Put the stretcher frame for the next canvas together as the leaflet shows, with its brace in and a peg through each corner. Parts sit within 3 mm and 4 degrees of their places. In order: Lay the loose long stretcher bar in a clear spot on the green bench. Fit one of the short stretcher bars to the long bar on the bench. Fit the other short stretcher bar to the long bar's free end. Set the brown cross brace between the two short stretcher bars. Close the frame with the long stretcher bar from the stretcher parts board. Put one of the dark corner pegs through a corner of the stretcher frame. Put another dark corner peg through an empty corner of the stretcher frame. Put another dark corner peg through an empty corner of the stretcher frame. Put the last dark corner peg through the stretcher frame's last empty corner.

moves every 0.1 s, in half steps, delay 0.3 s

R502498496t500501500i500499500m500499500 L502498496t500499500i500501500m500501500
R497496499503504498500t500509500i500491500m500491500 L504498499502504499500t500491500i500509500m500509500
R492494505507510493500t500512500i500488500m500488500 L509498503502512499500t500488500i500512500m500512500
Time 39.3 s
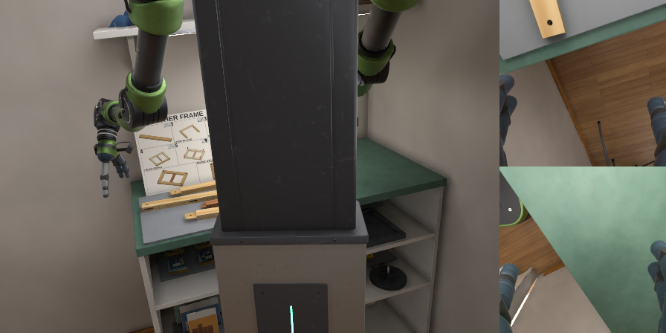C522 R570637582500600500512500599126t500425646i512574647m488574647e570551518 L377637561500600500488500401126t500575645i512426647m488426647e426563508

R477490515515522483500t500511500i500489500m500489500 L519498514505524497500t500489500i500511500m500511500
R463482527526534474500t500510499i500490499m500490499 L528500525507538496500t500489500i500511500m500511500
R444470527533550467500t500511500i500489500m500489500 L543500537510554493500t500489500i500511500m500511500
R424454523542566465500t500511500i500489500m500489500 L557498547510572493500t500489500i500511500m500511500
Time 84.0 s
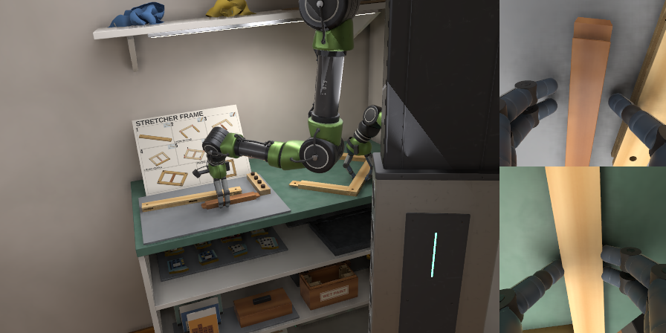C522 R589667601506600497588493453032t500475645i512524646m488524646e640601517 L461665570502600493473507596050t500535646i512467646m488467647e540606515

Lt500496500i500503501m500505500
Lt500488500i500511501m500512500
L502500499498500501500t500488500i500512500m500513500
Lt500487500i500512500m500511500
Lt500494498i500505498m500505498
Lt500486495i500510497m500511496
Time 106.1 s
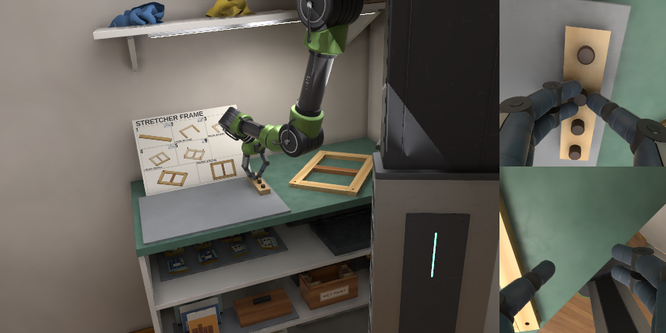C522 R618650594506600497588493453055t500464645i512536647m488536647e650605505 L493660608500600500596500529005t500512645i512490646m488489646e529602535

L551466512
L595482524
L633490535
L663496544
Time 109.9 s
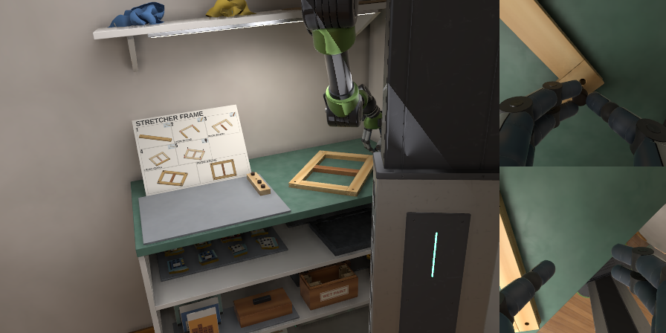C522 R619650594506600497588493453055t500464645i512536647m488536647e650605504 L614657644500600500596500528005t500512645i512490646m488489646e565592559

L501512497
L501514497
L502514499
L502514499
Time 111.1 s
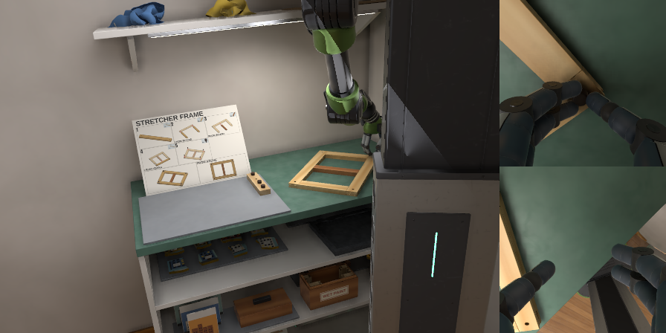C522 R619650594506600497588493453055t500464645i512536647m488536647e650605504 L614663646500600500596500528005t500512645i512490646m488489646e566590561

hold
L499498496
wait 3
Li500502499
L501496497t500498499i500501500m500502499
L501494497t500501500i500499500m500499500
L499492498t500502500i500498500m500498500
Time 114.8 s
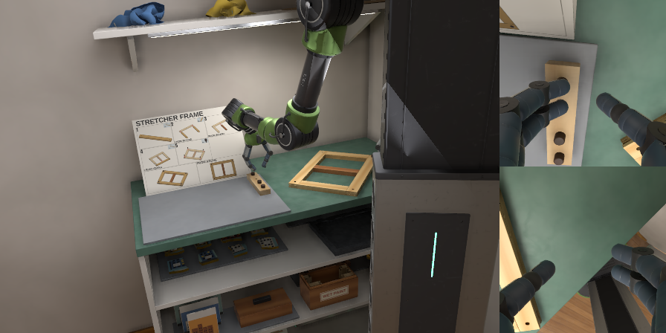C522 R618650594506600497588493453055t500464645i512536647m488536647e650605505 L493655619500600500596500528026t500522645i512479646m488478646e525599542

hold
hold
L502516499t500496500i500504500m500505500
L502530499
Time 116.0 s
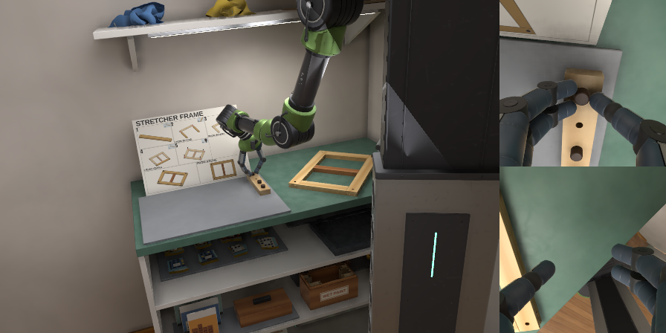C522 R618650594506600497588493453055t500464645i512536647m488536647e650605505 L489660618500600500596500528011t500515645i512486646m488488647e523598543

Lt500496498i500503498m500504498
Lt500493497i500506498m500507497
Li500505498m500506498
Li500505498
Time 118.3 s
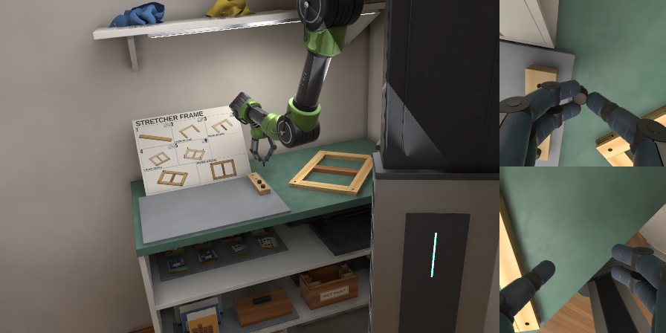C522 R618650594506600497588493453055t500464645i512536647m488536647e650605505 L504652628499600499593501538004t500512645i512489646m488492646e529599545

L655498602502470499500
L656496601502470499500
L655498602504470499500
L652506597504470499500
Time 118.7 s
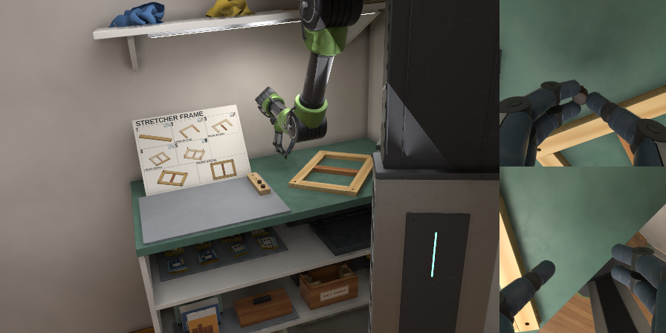C522 R618650594506600497588493453055t500464645i512536647m488536647e650605505 L527652644499600499585501552004t500512645i512489646m488492646e535597552

L640518590504472499500
L614528572503478501500
L583532551503484501500
L550524529
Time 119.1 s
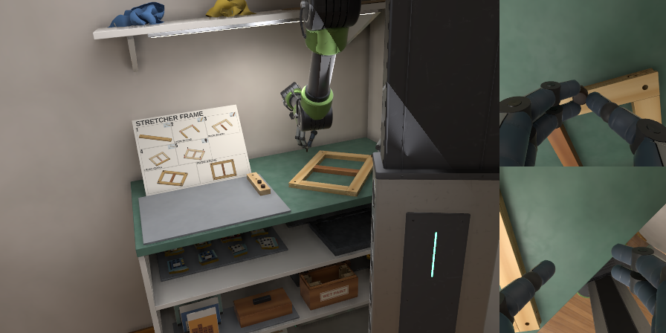C522 R618650594506600497588493453055t500464645i512536647m488536647e650605504 L551652659500600499576501565004t500512645i512489646m488492646e543592562

hold
L509504503502498499500
hold
hold
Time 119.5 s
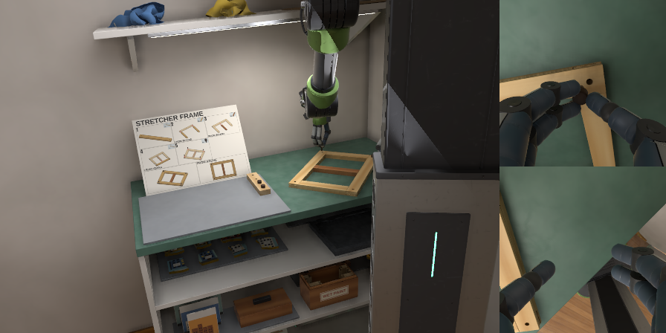C522 R619650594506600497588493453055t500464645i512536647m488536647e650605504 L566657669500600499569501572004t500512645i512489646m488492646e549585571

hold
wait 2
L497498499
L495500503
L494502506
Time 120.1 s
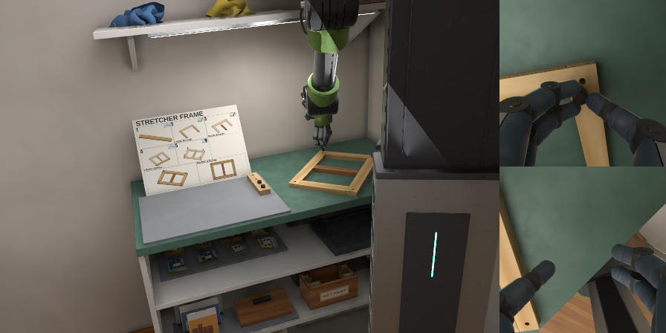C522 R619650594506600497588493453055t500464645i512536647m488536647e650605504 L567658670500600500569500573004t500512645i512489646m488492646e550585572

L496506505
L498510501
L502512499
L501514497
L501512497
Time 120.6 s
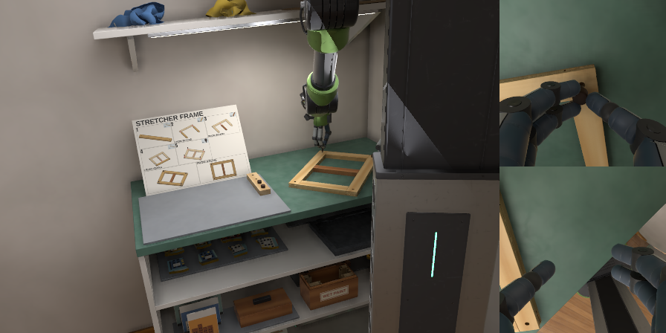C522 R619650594506600497588493453055t500464645i512536647m488536647e650605504 L566658671500600500568500573004t500512645i512489646m488492646e550583573

L501512497
L501514497
L501512497
L501510497
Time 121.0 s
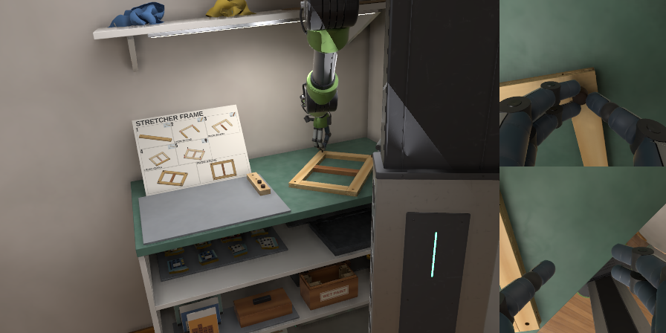C522 R619650594506600497588493453055t500464645i512536647m488536647e650605504 L566660671500600500569500573004t500512644i512489646m488492646e550583574

hold
hold
hold
Li500506498m500504499
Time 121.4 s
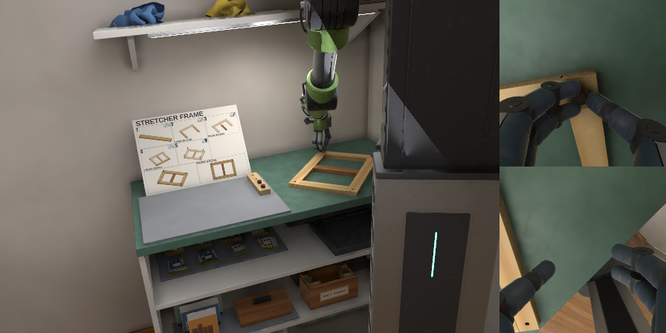C522 R619650594506600497588493453055t500464645i512536647m488536647e650605504 L566663671500600500569500573004t500512644i512489646m488492646e550582575

L501496497t500497499i500503499m500502500
L501494497t500501500i500499500m500499500
L501492497t500502500i500498500m500498500
L501492497t500503500i500497500m500497500
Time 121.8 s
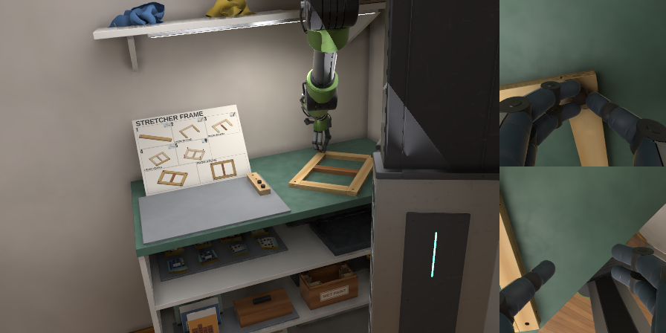C522 R619650594506600497588493453055t500464645i512536647m488536647e650605504 L566663671500600500569500573004t500512645i512489646m488492646e550582575

L501490497t500504500i500496500m500496500
L501488497t500508500i500492500m500489500
L501476497
L499466496
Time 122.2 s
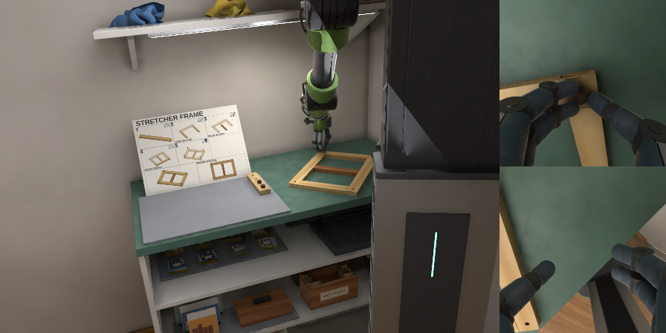C522 R619650594506600497588493453055t500464645i512536647m488536647e650605504 L566662671500600500569500573009t500514645i512487646m488490646e550582575

L489462483
L475468469500502500500
L446474440
L420482414500504500500
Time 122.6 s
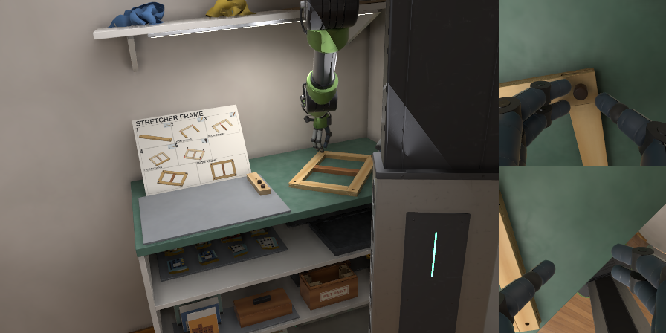C522 R619650594506600497588493453055t500464645i512536647m488536647e650605504 L566660671500600500569500573025t500522645i512480646m488480646e550583574

L397488390
L385492379500504500500
L381496372498504501500
L378498372498504501500
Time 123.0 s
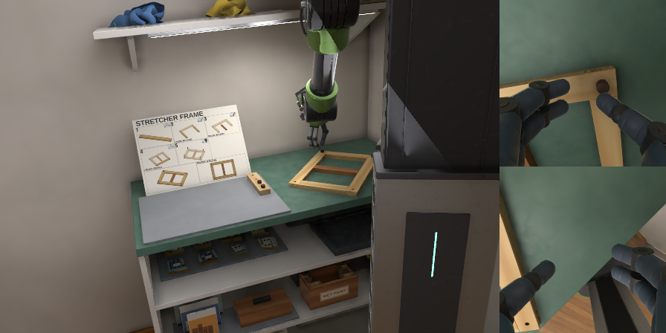C522 R619650594506600496588493453055t500464645i512536647m488536647e650605504 L560656665500600500569500572026t500522645i512479646m488479646e547590565

L378500372498504501500
L380500371498504501500
L380498371498506501500
L380498371
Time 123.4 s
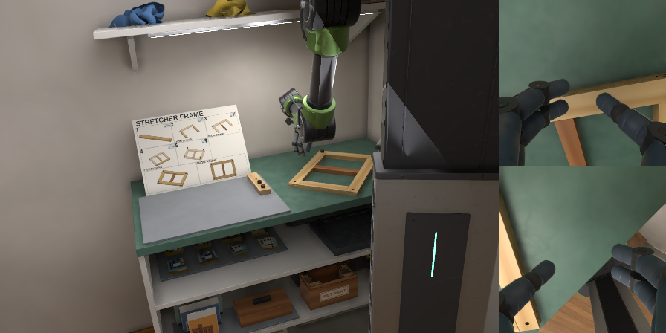C522 R618650594506600496588493453055t500464645i512536647m488536647e650605504 L542655646500600501571499571026t500522645i512479646m488479646e541599548

L377498370498506501500
L378500372
L381500372498504501500
L387502378500504500500
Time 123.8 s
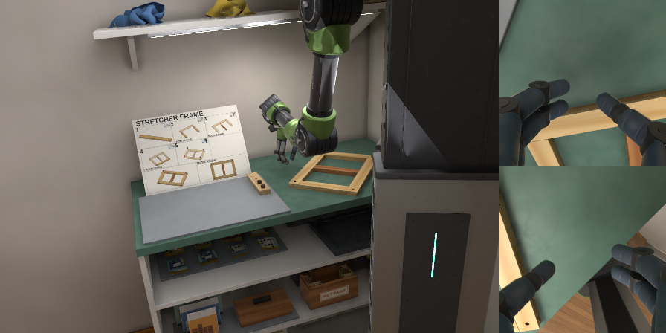C522 R618650594506600496588493453055t500464645i512536647m488536647e650605505 L523655627500600501572500569026t500522645i512479646m488479646e539604533

L405504397
L428504423
L457504452498502501500
L478502474
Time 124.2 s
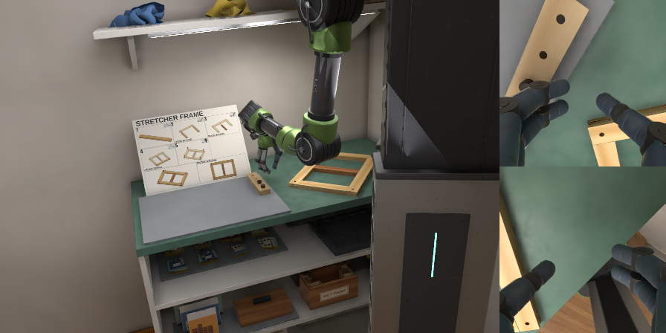C522 R618650594506600496588493453055t500464645i512536647m488536647e650605505 L504655608500600501574500567026t500522645i512479646m488479646e539605523

hold
hold
hold
hold
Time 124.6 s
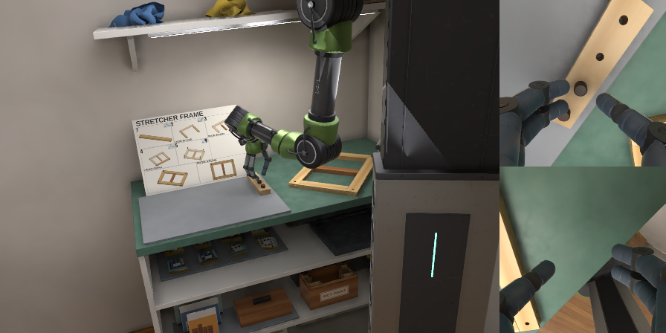C522 R618650594506600497588493453055t500464645i512536647m488536647e650605505 L495656598500600501575499566026t500522645i512479646m488479646e538606521

L501516497t500497500i500503500m500504500
L501530497i500504500
L502532499t500497500i500504500m500505500
L503520501t500497501i500504500m500505500
L506510501t500497501i500504500m500505500
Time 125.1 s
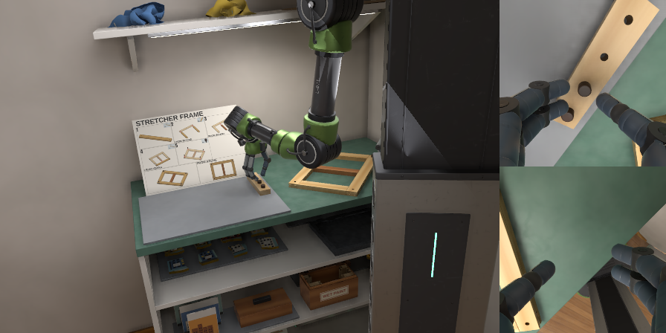C522 R618650594506600497588493453055t500464645i512536647m488536647e650605505 L495656598500600500575500566025t500522645i512479646m488479646e538606521

L507502503t500496500i500504500m500505500
Lt500495500i500504500m500505500
Lt500495500i500504500
Lt500498500i500501500m500501500
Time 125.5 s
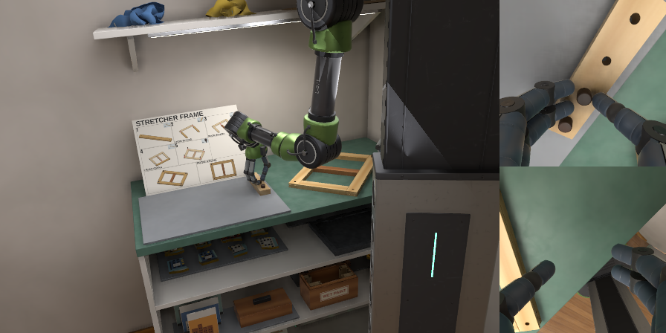C522 R618650594506600497588493453055t500464645i512536647m488536647e650605505 L495660598500600500575500566016t500518646i512484646m488485646e538606521

Lt500497499i500502499m500502499
Lt500495497i500504498m500505498
Lt500493496i500506497m500507497
Li500505498
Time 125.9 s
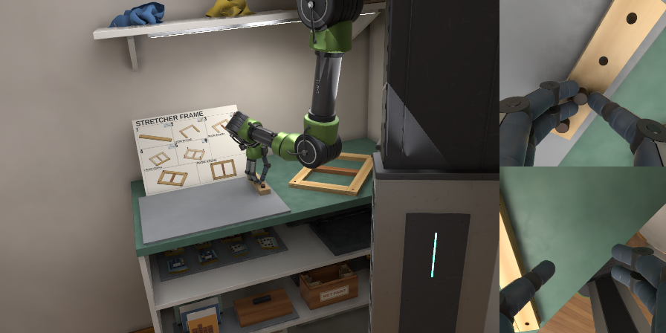C522 R618650594506600497588493453055t500464645i512536647m488536647e650605505 L495660599500600500575500566008t500513646i512488646m488489647e539606521

Lt500494498i500505499
L502496499
L502488499
L502476499i500505498
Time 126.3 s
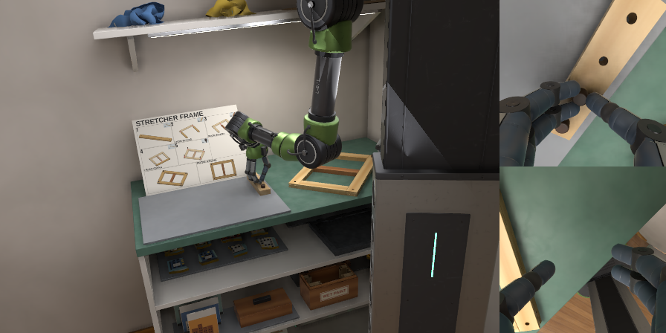C522 R618650594506600497588493453055t500464645i512536647m488536647e650605505 L495661599500600500575500566005t500512644i512489645m488490646e539606521

L501458497
L505446497
L522452497
L547466498500498500500
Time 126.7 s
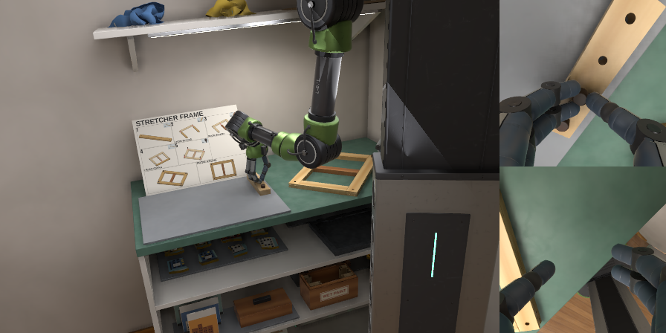C522 R618650594506600497588493453055t500464645i512536647m488536647e650605505 L496659599500600500575500566005t500512644i512489646m488490646e538606521

L587482501500494500500
L622492504500490500500
L646506505500488500500
L650518503500488500500
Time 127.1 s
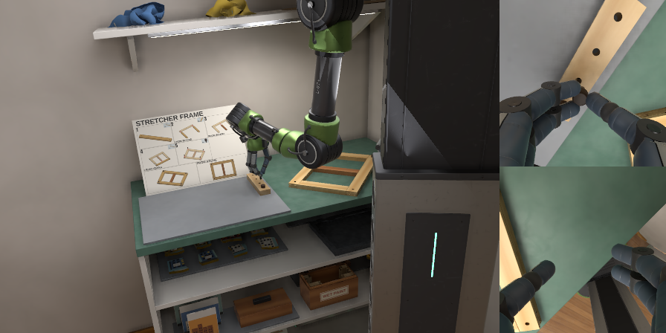C522 R618650594506600497588493453055t500464645i512536647m488536647e650605505 L498653599500600500575500567005t500512644i512489646m488490646e539606520

L624530500
L593534499502494499500
L554526498
L528516499
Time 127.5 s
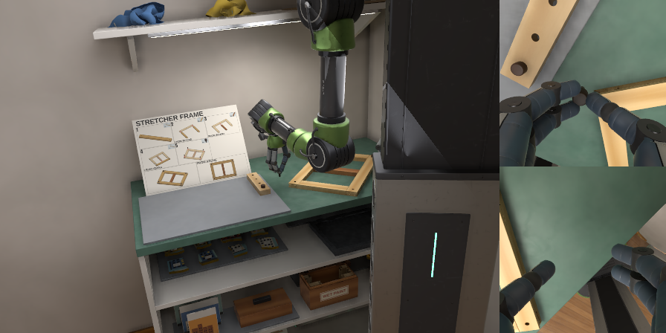C522 R619650594506600496588493453055t500464645i512536647m488536647e650605505 L517653600499600499571501571005t500512644i512489646m488490646e546607512

hold
hold
hold
hold
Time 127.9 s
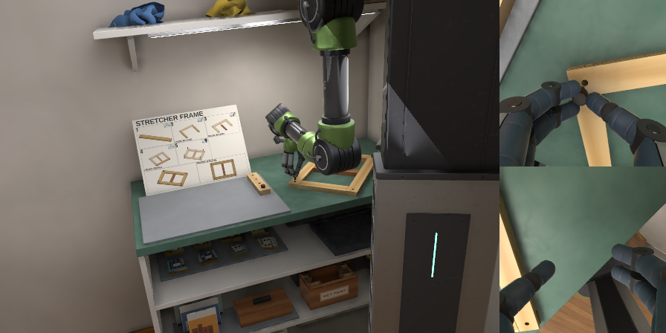C522 R619650594506600497588493453055t500464645i512536647m488536647e650605505 L529657600499600500569501572005t500512644i512489646m488490646e548606507

L500498500
L496500505
L494502506
L494506506
L498510501
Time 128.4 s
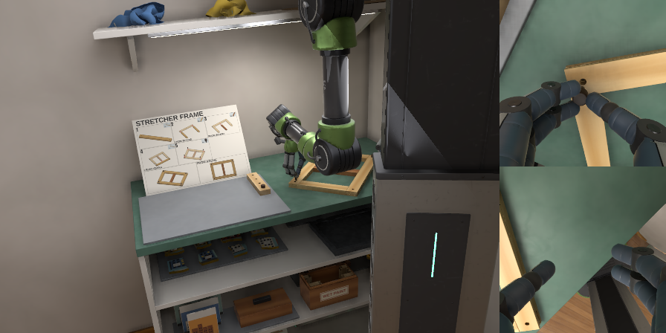C522 R619650594506600497588493453055t500464645i512536647m488536647e650605505 L529658600500600500569500572005t500512644i512489646m488490646e548606506

L499512498
L501514497
L502514499
L502514499
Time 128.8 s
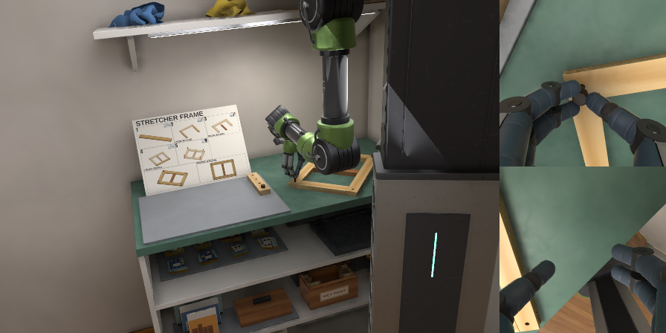C522 R618650594506600497588493453055t500464645i512536647m488536647e650605505 L529659601500600500569500572005t500512644i512489646m488490646e548606508

L503514498
L503514498
hold
L502504499
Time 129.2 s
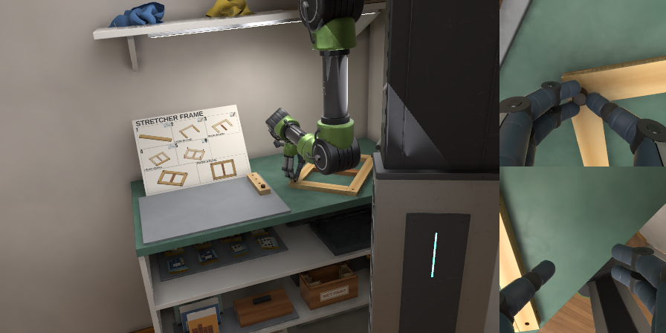C522 R619650594506600497588493453055t500464645i512536647m488536647e650605505 L529661601500600500569500572005t500512644i512489646m488490646e548606508

hold
hold
Lt500496499i500504499m500504499
L502496499t500499500i500501500m500501500
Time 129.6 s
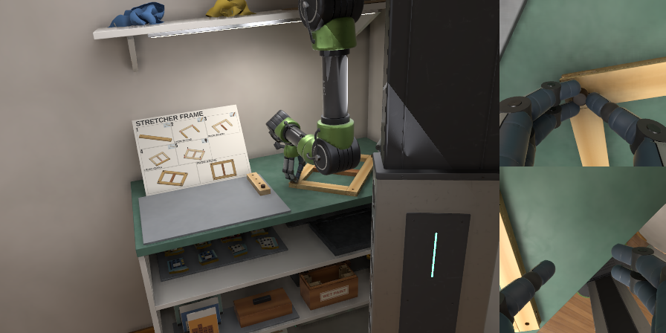C522 R618650594506600497588493453055t500464645i512536647m488536647e650605505 L529663601500600500569500572005t500512644i512489646m488490646e548606507

L502494499t500501500i500499500m500499500
L501492497t500502500i500498500m500498500
L501492497t500503500i500496500m500496500
L501488497t500505500i500495500m500494500
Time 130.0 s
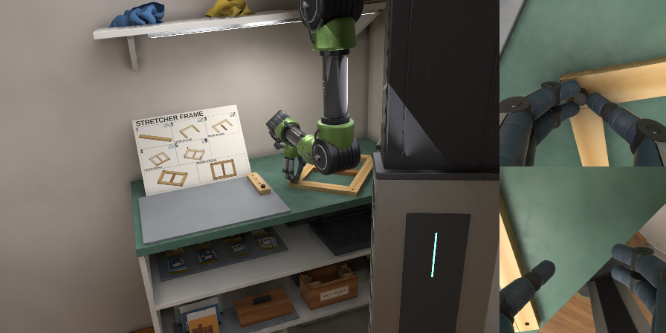C522 R619650594506600497588493453055t500464645i512536647m488536647e650605505 L529663601500600500569500572006t500512645i512489646m488490646e548606508

L501478497t500507500i500492500m500491500
L498466497t500506500
L485464491t500504500
L465468482500502500500
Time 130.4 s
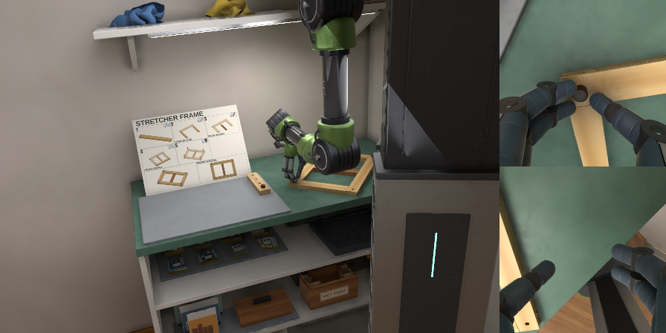C522 R619650594506600497588493453055t500464645i512536647m488536647e650605505 L529661601500600500569500572015t500517645i512485646m488485646e548606507

L429478468500506500500t500501500m500499500
L397484455500508500500
L373490444500510500500
L365496440500510500500
